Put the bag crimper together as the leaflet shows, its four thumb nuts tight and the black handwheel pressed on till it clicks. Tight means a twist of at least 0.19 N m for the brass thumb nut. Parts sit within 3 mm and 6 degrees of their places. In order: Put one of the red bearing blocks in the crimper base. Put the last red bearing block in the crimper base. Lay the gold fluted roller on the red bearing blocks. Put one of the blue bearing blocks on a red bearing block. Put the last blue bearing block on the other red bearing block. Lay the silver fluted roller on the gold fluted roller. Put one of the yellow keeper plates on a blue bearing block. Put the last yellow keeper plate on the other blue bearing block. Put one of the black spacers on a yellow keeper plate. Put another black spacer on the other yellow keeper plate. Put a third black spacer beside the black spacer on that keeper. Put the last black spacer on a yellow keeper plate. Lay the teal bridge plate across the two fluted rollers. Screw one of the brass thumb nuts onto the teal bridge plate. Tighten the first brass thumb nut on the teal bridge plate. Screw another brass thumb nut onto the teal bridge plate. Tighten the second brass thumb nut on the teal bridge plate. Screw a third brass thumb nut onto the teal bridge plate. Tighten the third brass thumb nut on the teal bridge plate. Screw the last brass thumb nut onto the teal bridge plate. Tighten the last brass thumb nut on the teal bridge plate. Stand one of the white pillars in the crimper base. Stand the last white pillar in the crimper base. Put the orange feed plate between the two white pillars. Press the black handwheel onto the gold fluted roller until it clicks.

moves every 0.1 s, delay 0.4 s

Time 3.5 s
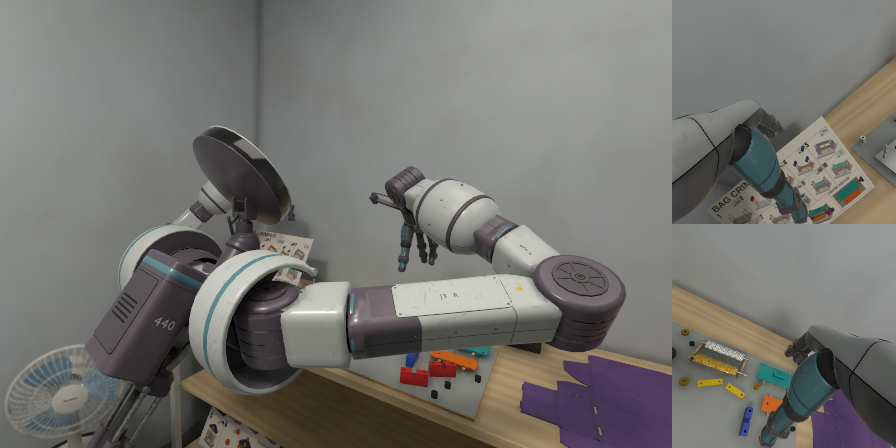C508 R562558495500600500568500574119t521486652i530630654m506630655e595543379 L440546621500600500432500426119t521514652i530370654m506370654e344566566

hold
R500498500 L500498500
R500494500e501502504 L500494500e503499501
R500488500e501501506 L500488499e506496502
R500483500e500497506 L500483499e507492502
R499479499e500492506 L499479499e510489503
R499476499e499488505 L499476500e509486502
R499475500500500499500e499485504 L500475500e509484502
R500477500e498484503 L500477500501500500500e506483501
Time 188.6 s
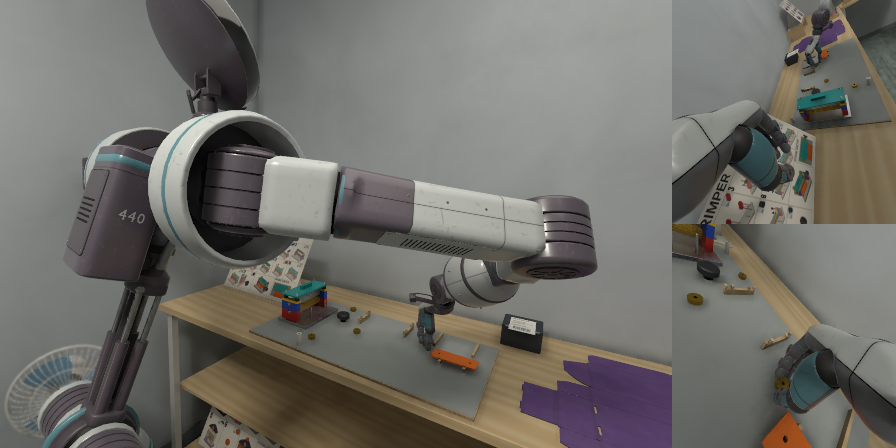C508 R580627511500600500506500600018t521537654i534575655m509575654e587519384 L414564607500600500400500505020t521462653i530421655m506422654e306504536

R491486503
R480478507500499500500
R466478512500497500500i499494498m500496498
R454482516500497500500t501510498
R450485518500497500500
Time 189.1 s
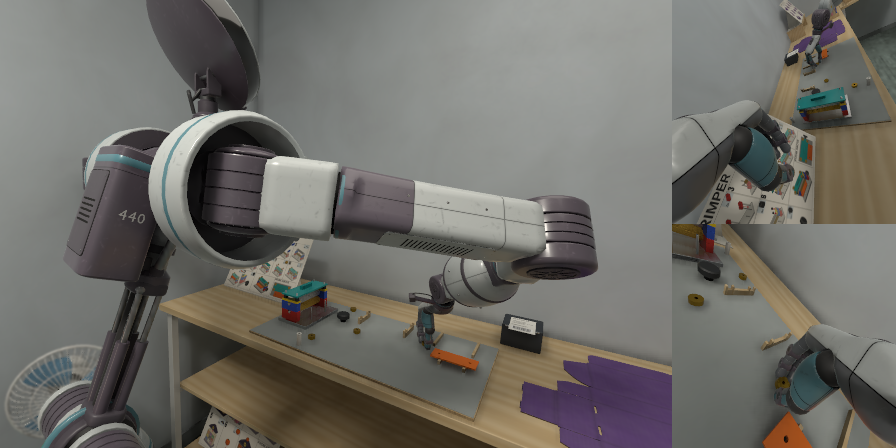C508 R579625511500600500506500600016t521539653i534575655m509576654e587518384 L414564607500600500400500505020t521462653i530421655m506422654e306504536

R450486518500497500500t502512497i499494498m500495498e499500521
R450486517500496500500e498499523
R449485517500496501500e497500525
R450485517500497501500e496501527
R450487516500497500500e495502529
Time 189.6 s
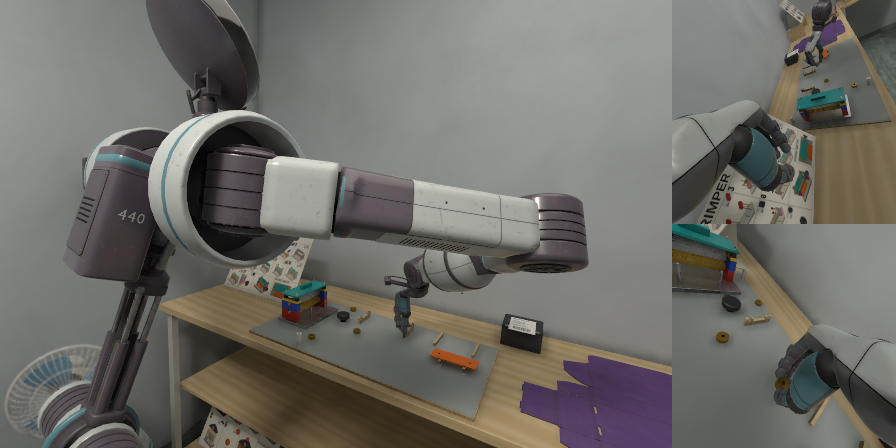C508 R557616519501600500501500600016t521539653i533575655m509575654e587518390 L414564607500600500400500505020t521462653i530421655m506422654e306504536

R450486517500497500500e494501531
R450485518500497500500
R450486517500497500500
R450486517500497500500
R450486517500497501500
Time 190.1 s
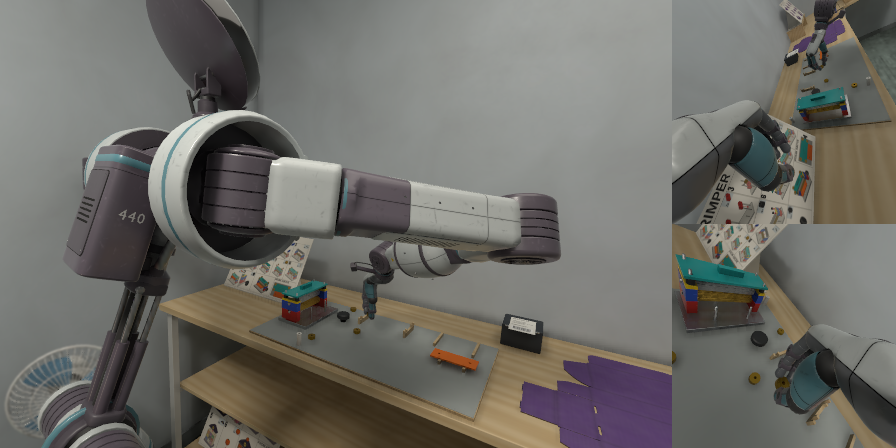C508 R530608527500600500495500600016t521539653i534575655m509575654e585518405 L414563607500600500400500505020t521462653i530421655m506422654e306504536

R450486517500496500500
R450485517500496500500e485496539
R450485517500497500500e483496540
R450486517501497500500e481497539
R450487517501497500500
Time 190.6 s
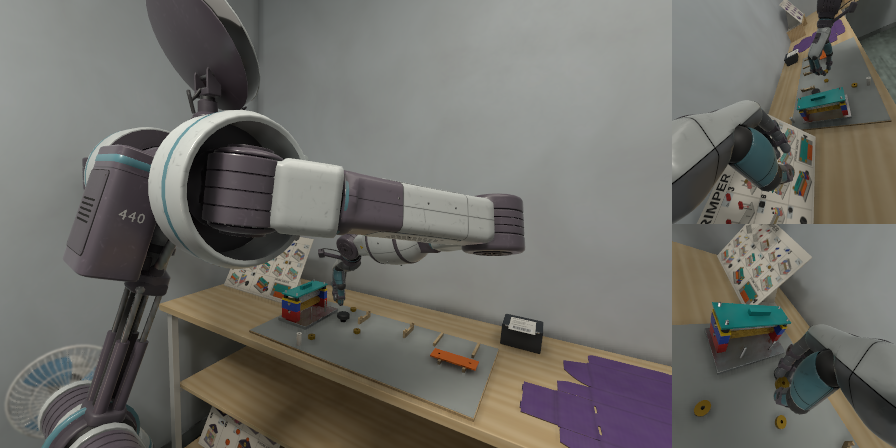C508 R504601536500600500489500599016t521539653i534575655m509575654e579519423 L414563607500600500400500505020t521462653i530421655m506422654e306504536

R451485517500497500500
R450487517500497500500
R450491517500497500500
R457500514500497500500
R474511509
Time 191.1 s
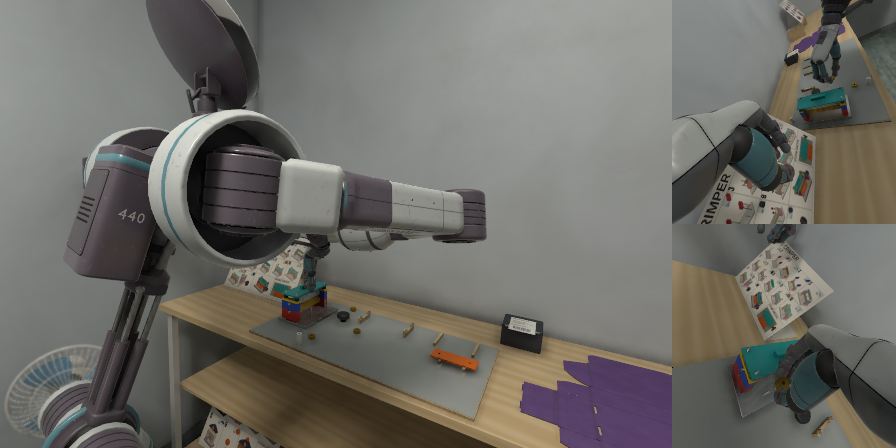C508 R477593545500600500484500599016t521539653i534575655m509575654e568517444 L414563607500600500400500505020t521462653i530421655m506422654e306504536

R490516504501499501500
R498510500
R501503499
hold
hold
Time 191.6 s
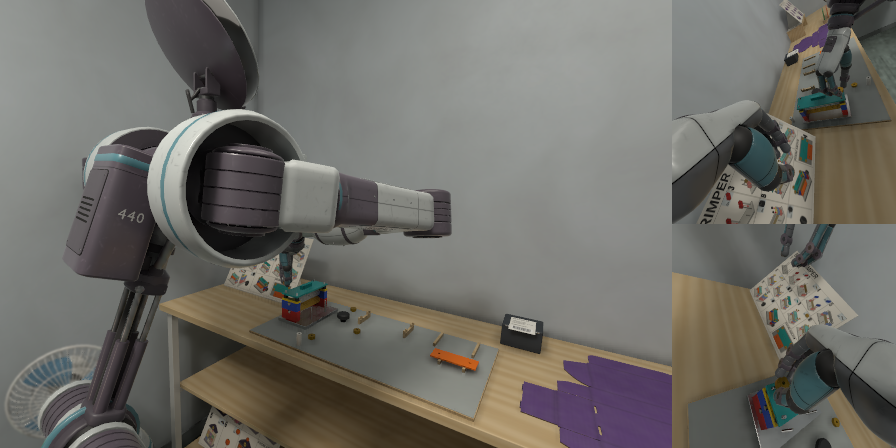C508 R459595551500600500480500598016t521539653i534575655m509575654e557520458 L414564607500600500400500505020t521462653i530421655m506422654e306504536

hold
hold
R500500501
hold
Rt503511497m499495498
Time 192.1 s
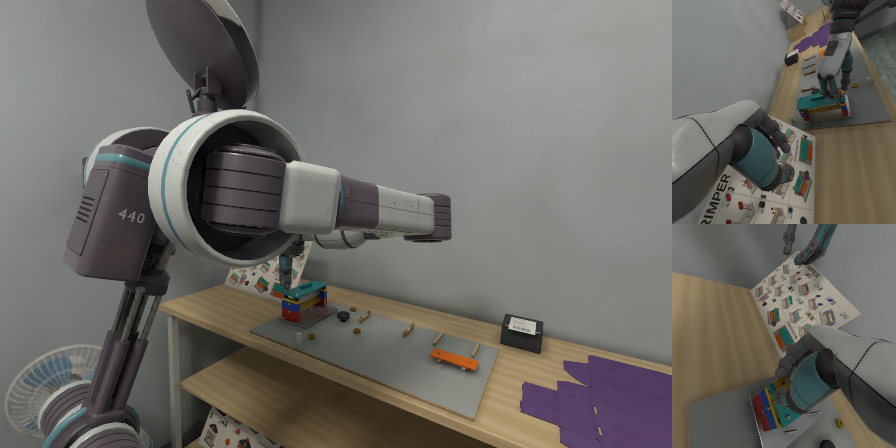C508 R459596551500600501480499598016t521539653i534575655m509575654e558521457 L414564607500600500400500505020t521462653i530421655m506422654e306504536

hold
hold
hold
R501502500500500501500
R501504500500500502500
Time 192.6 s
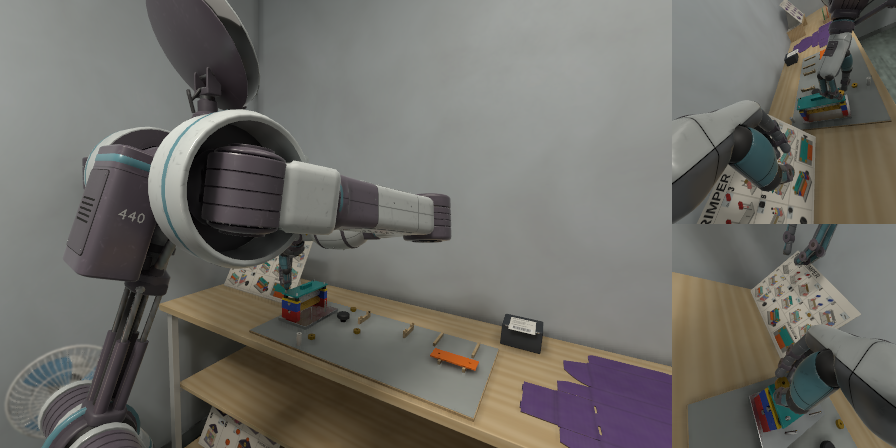C508 R459596551500600501480499598016t522539653i534575655m508575654e557521457 L414564607500600500400500505020t521462653i530421655m506422654e306504536

R501505500
R500504500
R500505500
R500505500
R500505500
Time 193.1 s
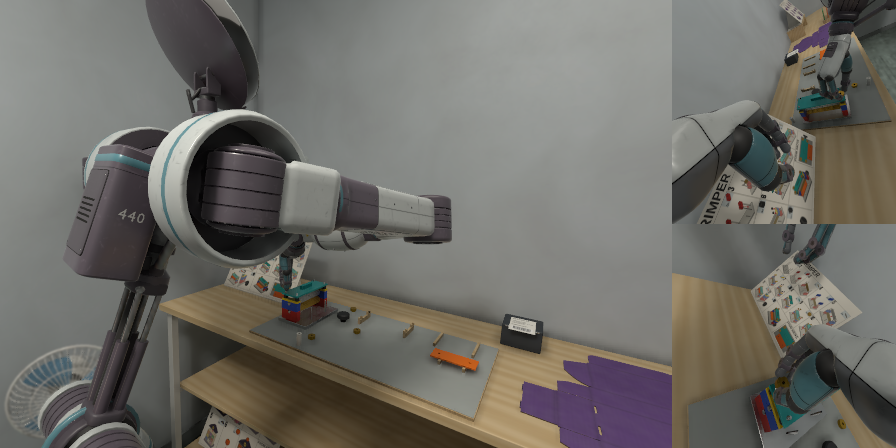C508 R460597551498600500480499598015t522539653i534575655m508575654e558523457 L414564607500600500400500505020t521462653i530421655m506422654e306504536

R500504500
R500500500
hold
hold
hold
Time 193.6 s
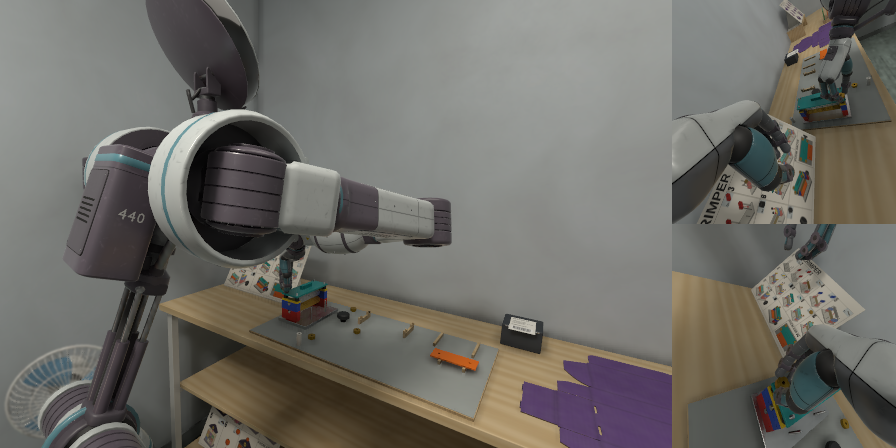C508 R460599551498600501480499598015t522539653i534575655m508575654e558524456 L414563607500600500400500505020t521462653i530421655m506422654e306504536

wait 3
R500500500499510500500
R500501500499525500500
R499501501500535500500
R500501501501528499500
R500501501500513499500
R500500501500503499500
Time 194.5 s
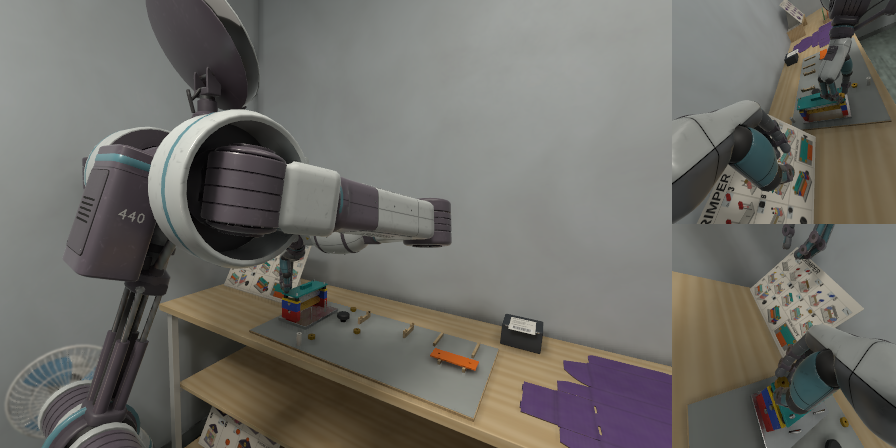C508 R460599551498600500489500599015t522539653i534575655m508574654e556526458 L414563607500600500400500505020t521462653i530421655m506422654e306504536

hold
Rt502510497m500498499
Rt501505499i500498499m500499500
Rt500499500i500501500m500501500
hold
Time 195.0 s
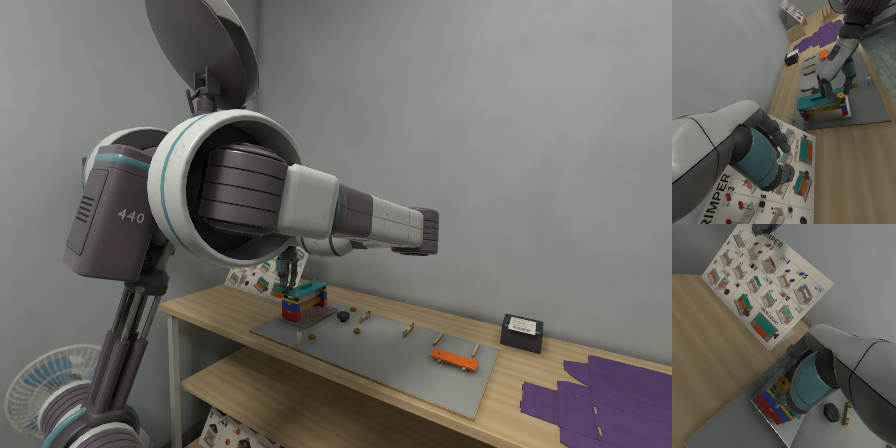C508 R459599551498600501520500598015t521539653i534574655m508574653e552530461 L414563607500600500400500505020t521462653i530421655m506422654e306504536

Ri500501500m500501500
R500501500t501500500i500501500m500501500
Rt500499500i500502500m500503500
Rt500495500i500507500m500507500
Rt500494500
Rt501496500m501505501
Rt501500500
hold
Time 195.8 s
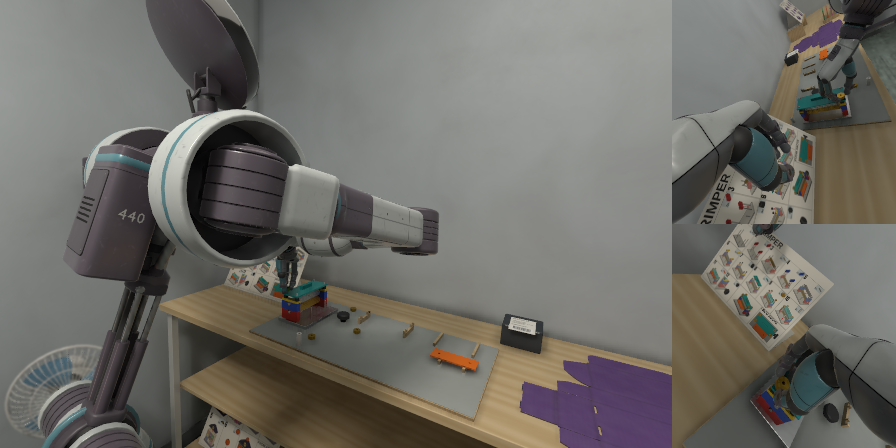C508 R460599551498600501520499598022t521535653i534578655m508578653e552530461 L414564607500600500400500505020t521462653i530421655m506422654e306504536

R499500499499500499500
R499500499498492499500
R500500500499482499500
R501500505500482500500
R501500509
R496500511
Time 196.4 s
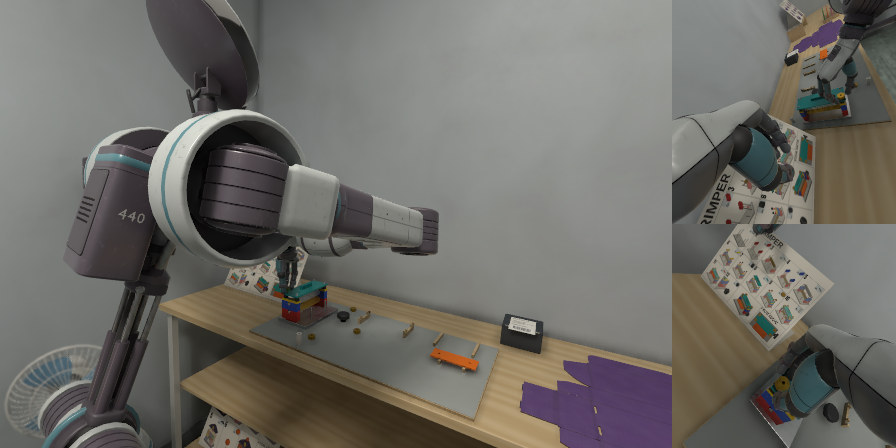C508 R459599550499600500519500598030t522533653i534583655m509583654e552529461 L414563607500600500400500505020t521462653i530421655m506422654e306504536

R489499510500500500500
R487500512
R491500516t501507499
R499500519t500508499
R508499519t499509499
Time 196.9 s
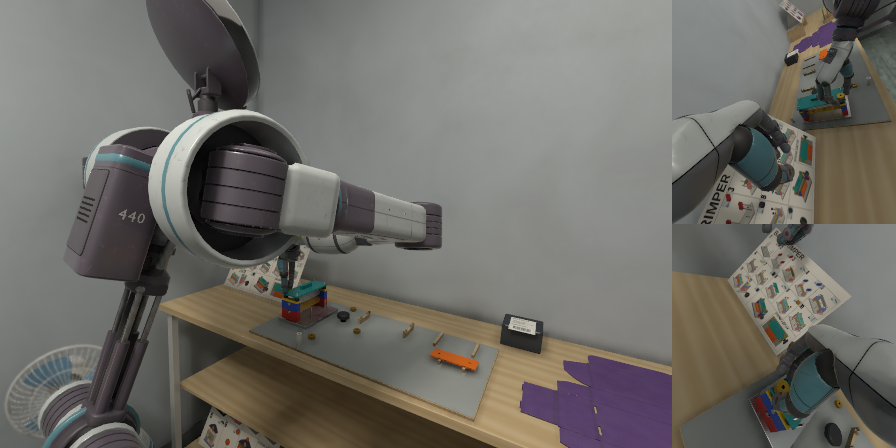C508 R458599553500600499501501600034t521528654i534583655m509583654e552527462 L414563607500600500400500505020t521462653i530421655m506422654e306504536

R515500514t497508498
R521500506
R520501496t496501499
R515500488t498497501
R507500483t500496501
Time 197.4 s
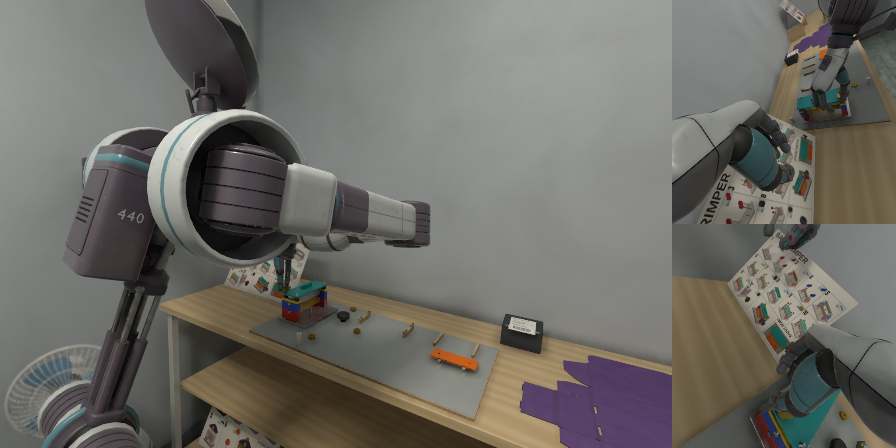C508 R456599561500600499501501600028t525534653i534583655m509583654e548526466 L414564607500600500400500505020t521462653i530421655m506422654e306504536

R499500481t501494502
R492500485t502494501
R485500489t503493501
R480500496t505494501
R479500503t506498501
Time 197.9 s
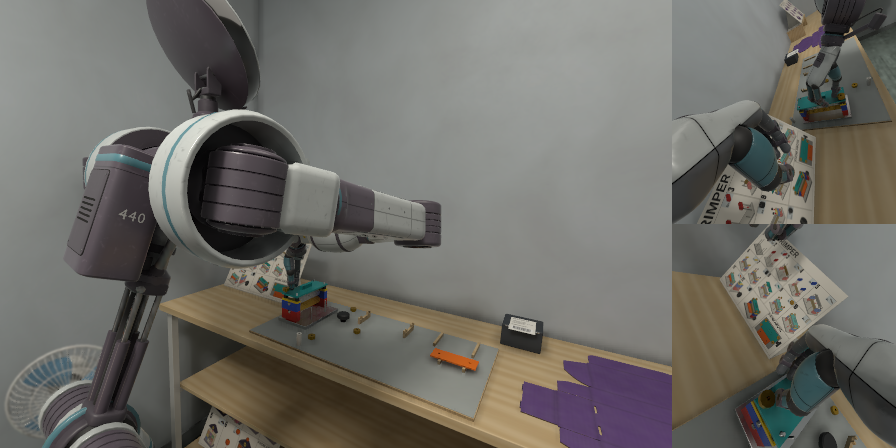C508 R464599557500600500501500600025t519537652i534583655m509583654e554526460 L414563607500600500400500505020t521462653i530421655m506422654e306504536

R484500511t506502500
R490500516t505505500
R499500519t503507499
R507499518t500506499
R514499513t498506499
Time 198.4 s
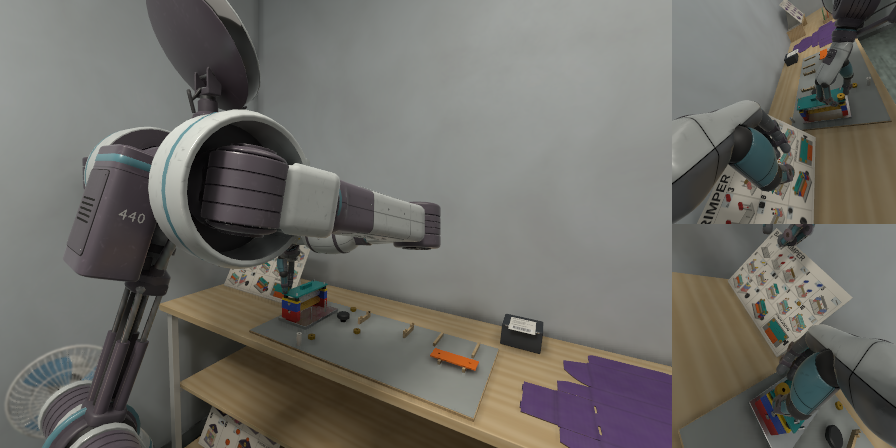C508 R456599555500600499500501600037t522525654i534583655m509583654e550527463 L414563607500600500400500505020t521462653i530421655m506422654e306504536

R520500505t496504499
R520500496t494502500
R517501488t493499500
R509501483t494496501
R500501480t496493501
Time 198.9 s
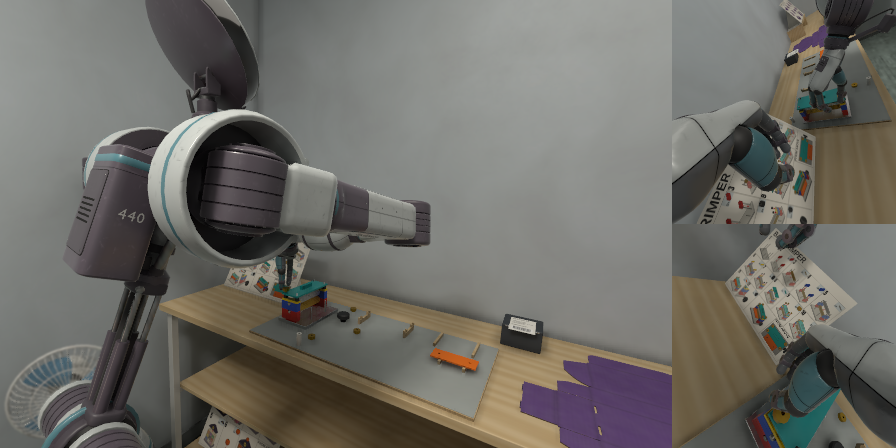C508 R458599562500600499501501600028t527535653i534583655m509583654e549526465 L414564607500600500400500505020t521462653i530421655m506422654e306504536

R491501483t498492502
R485501489t500491502
R481501496t503493502
R480500502t506496501
R484500509t508501500
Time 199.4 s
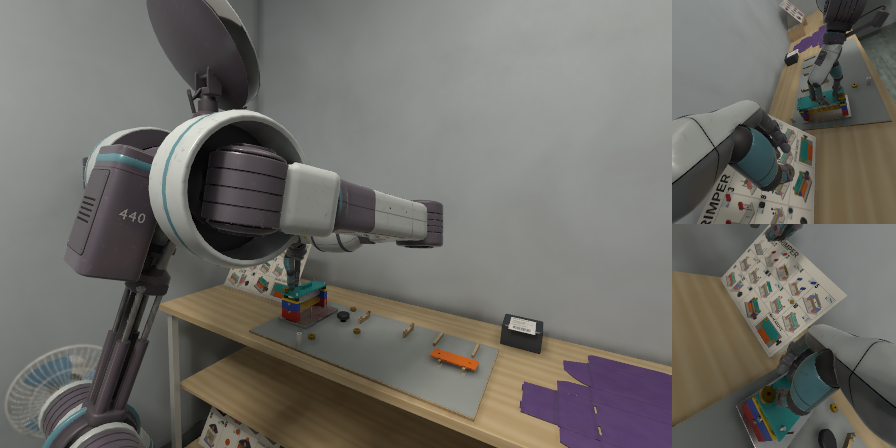C508 R463599555500600500501500600026t517536652i534583655m509583654e555526460 L415564607500600500400500505020t521462653i530421655m506422654e307504536

R489500516t507505499
R498500519t505508499
R507499519t502509498
R515499514t499509498
R520500506t497508499
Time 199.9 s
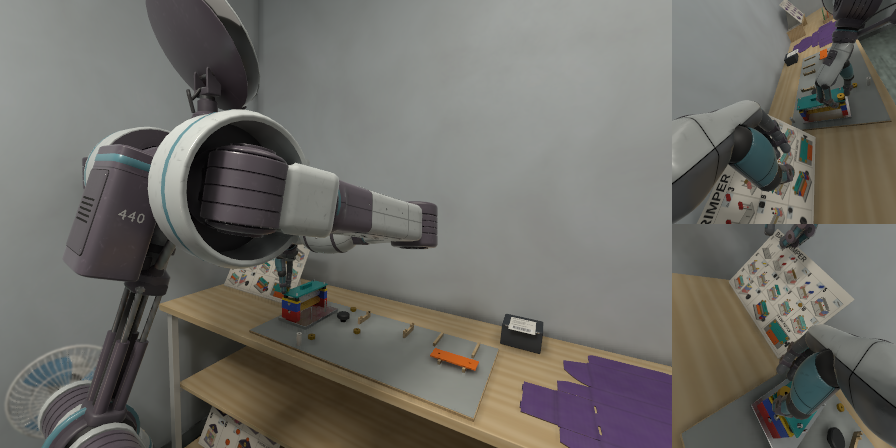C508 R456599556500600499500501600038t521524655i534583655m509583654e549527465 L414563607500600500400500505020t521462653i530421655m506422654e306504536

R520501496t495504500
R516500487t495500500
R508500483t495497501
R500501481t496494501
R491501484t499491502
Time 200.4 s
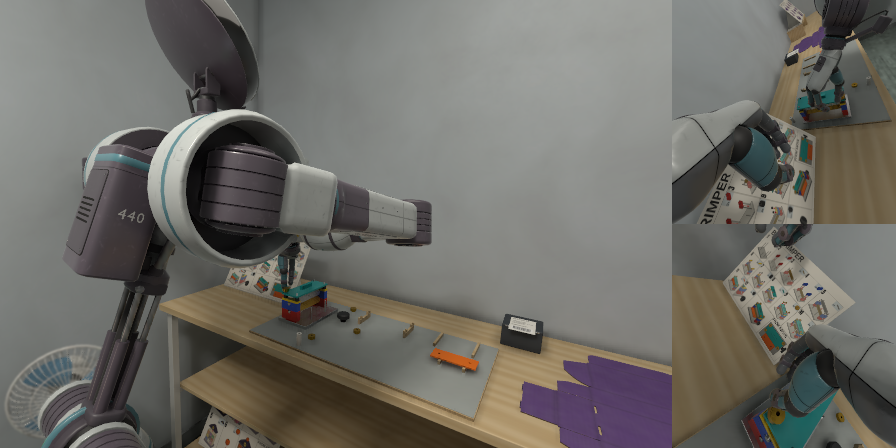C508 R461599562500600499501501600026t525537652i534583655m509583654e551525463 L414564607500600500400500505020t521462653i530421655m506422654e306504536

R485501489t501491502
R485501494t504491502
R491501497t507495501
Rt507499500
Rt506502500
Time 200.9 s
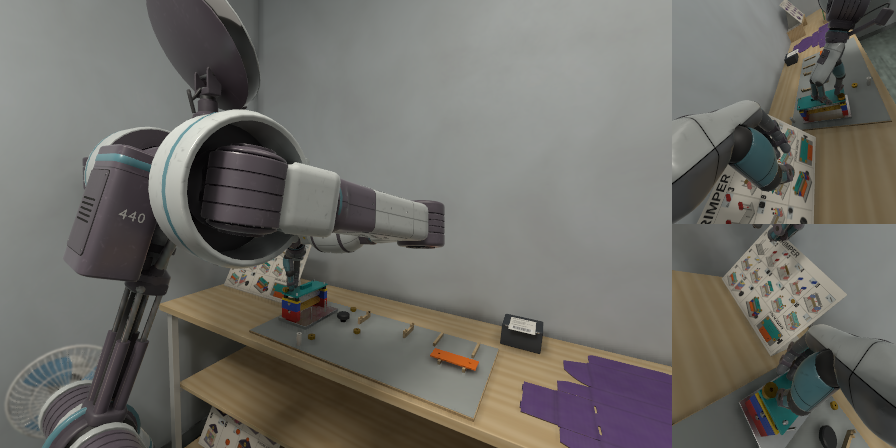C508 R463599555500600500501500600026t516536652i534583655m509583654e554526460 L415564607500600500400500505020t521462653i530421655m506422654e307504536

Rt505504500
Rt503505499
R499499501501500500500t502506499
R494499503t501507499
R488499506t501508499
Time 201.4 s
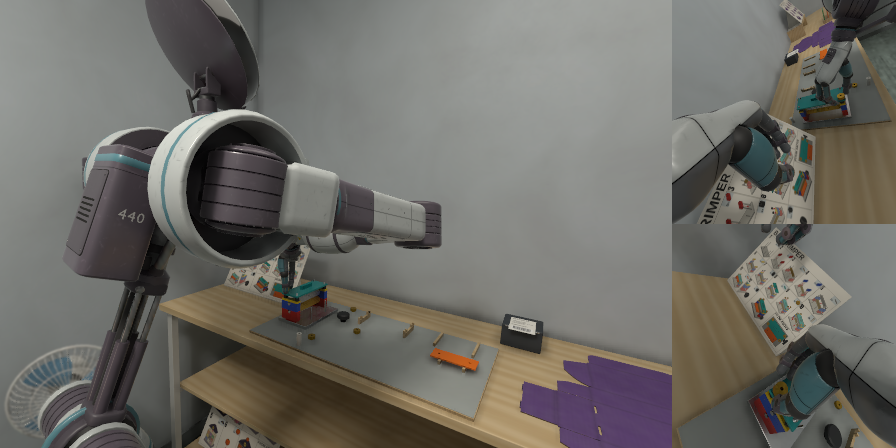C508 R460599553500600499500501600035t522527654i534583655m509583654e553526461 L414563607500600500400500505020t521462653i530421655m506422654e306504536

R487499511t500509499
R491500516
R499500519t499509498
R507500519t498508498
R515500513t497505499
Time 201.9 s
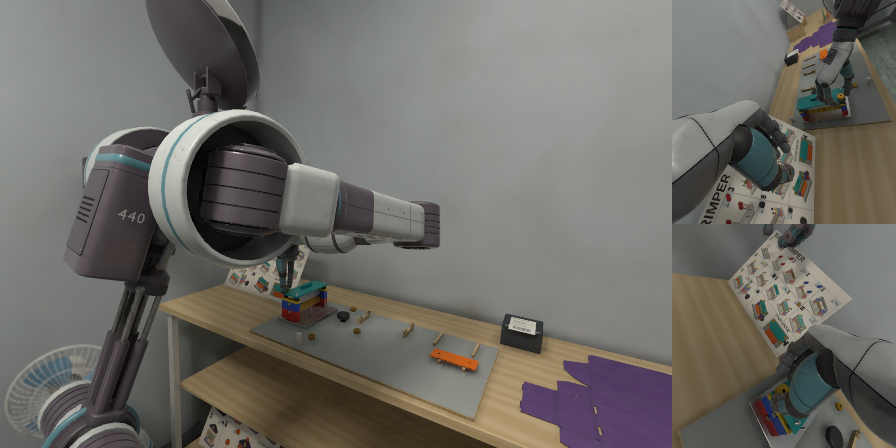C508 R457599554500600500500500600034t523529654i534583655m509583654e551527463 L414563607500600500400500505020t521462653i530421655m506422654e306504536

R519500505t498499500e509502491
R518499496t499495501
R514500488
R507500483t499495501
R499501481t499493501
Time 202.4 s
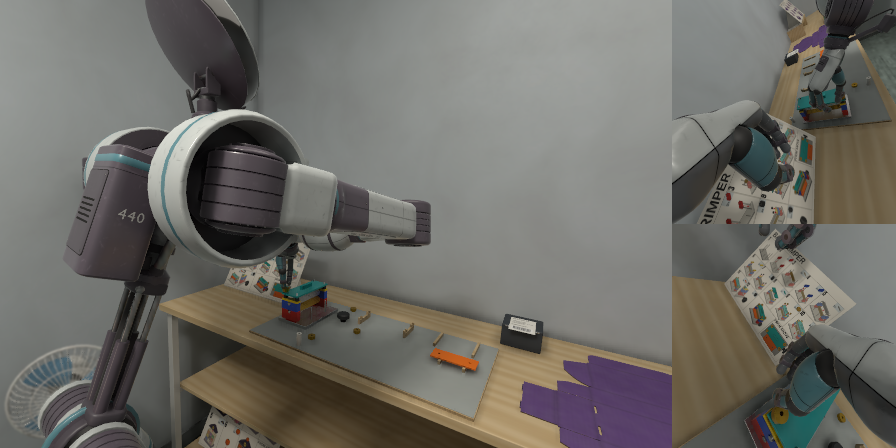C508 R459599562500600500501500600024t522538652i534583655m509583654e550526464 L414564607500600500400500505020t521462653i530421655m506422654e306504536

R491501483t501492502
R484501488t502491502
R480501495t504493502
R480501503t506497501
R484500511t506501500
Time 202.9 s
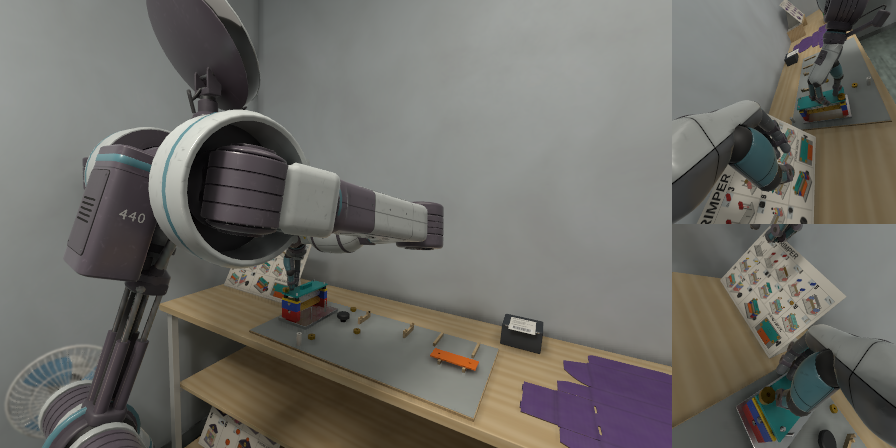C508 R463599555500600501501500600027t518535652i534583655m509583654e555527459 L415564607500600500400500505020t521462653i530421655m506422654e306504536

R489500516t505505500
R498499518t503507499
R507500518t501509499
R514500513t499507499
R519500505t496506499
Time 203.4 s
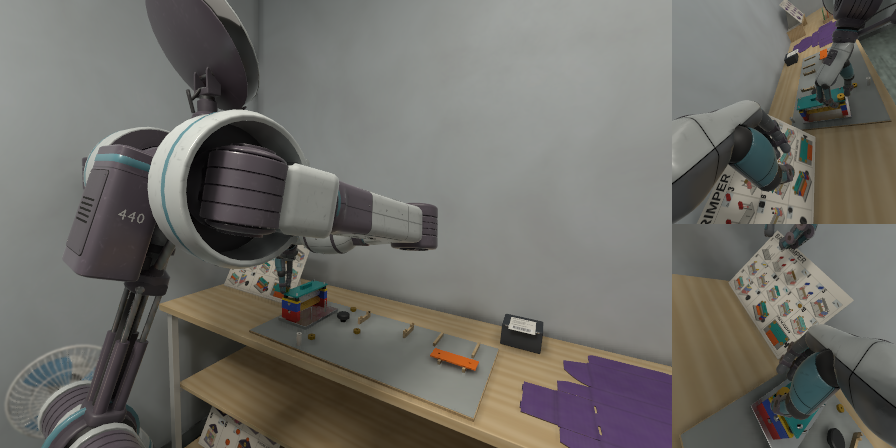C508 R455599556500600500500500600038t522524654i534583655m509583654e549528464 L414563607500600500400500505020t521462653i530421655m506422654e306504536

R520500496t494503499
R516500488t495499499
R508501483t496497500
R499501481t497493501
R491501483t499493501
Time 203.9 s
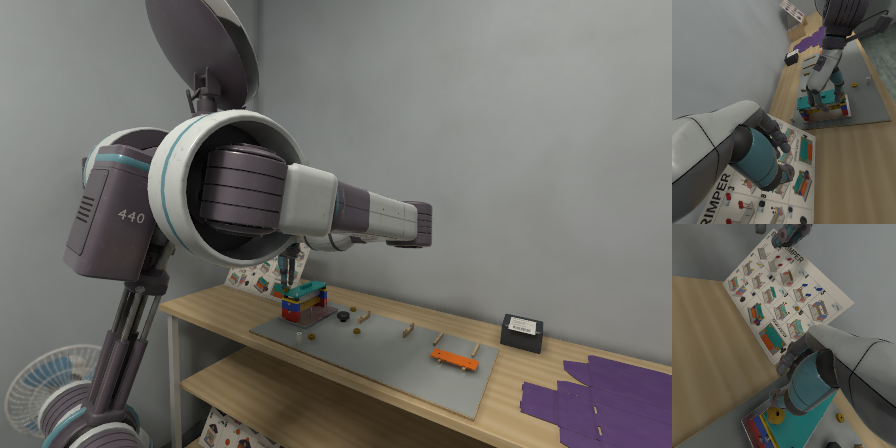C508 R461599562500600500501500600026t524536653i534583655m509583654e551526463 L414564607500600500400500505020t521462653i530421655m506422654e306504536

R485500487t501492502
R486500491t504493502
Rt506496501
R497500500t505500501
R499500501t502502500
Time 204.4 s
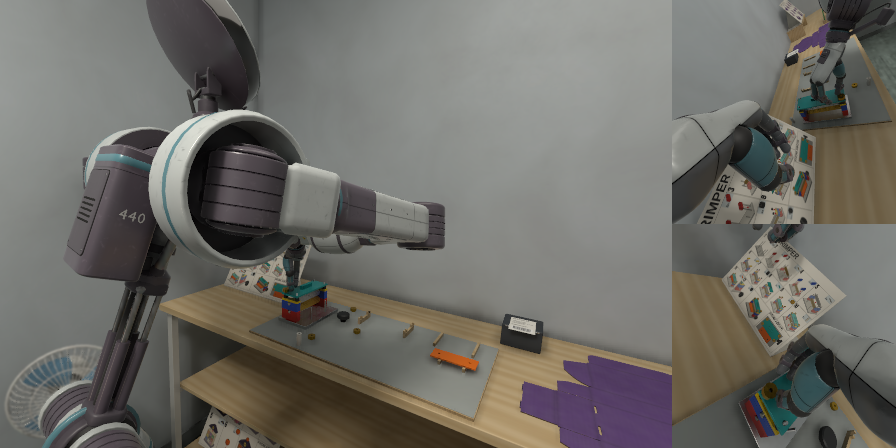C508 R462599554500600500501500600028t517535652i534583655m509583654e554527459 L415563607500600500400500505020t521462653i530421655m506422654e307504536

Rt500503500
Rt499504499
R500500502t499504499
R495501504500499501500t499504499
R489500507t499505499
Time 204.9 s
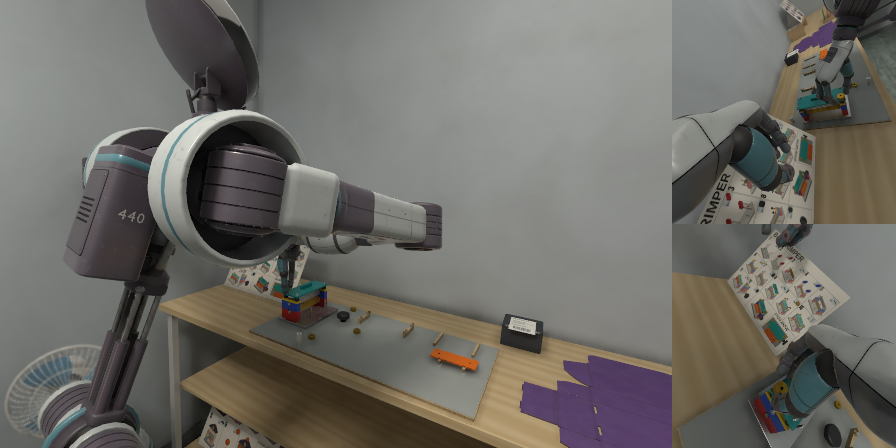C508 R459599553500600500500500600033t522529654i534583655m509583654e554527460 L414564607500600500400500505020t521462653i530421655m506422654e306504536

R487500511500500500500
R490500517t502508499
R498501520t502510498
R508501520500500500500t500511498
R516501515
